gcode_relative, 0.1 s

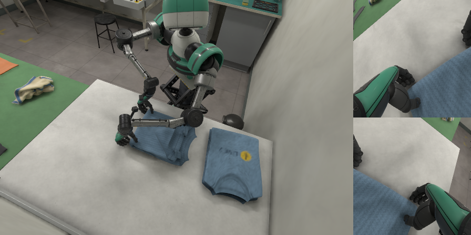R 387 130 26, -15 39 -91, 56 -72 -41, 42, tips 15 18 124, 21 75 126, 4 75 125, -13 76 122, -28 78 109. L 555 263 25, -30 28 -91, -56 72 40, 43, tips 14 -18 124, 21 -76 125, 4 -76 125, -13 -77 122, -28 -78 110. Base. Camera 629 726 856, -37 -46 -81, -84 54 7

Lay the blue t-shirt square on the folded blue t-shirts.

T1 G91 G1 X-0.5 Y0.4 Z-0.8 A0.0 B0.0 C0.0 S42.6
T2 G91 G1 X0.2 Y0.1 Z-0.8 A0.0 B0.0 C0.0 S43.2
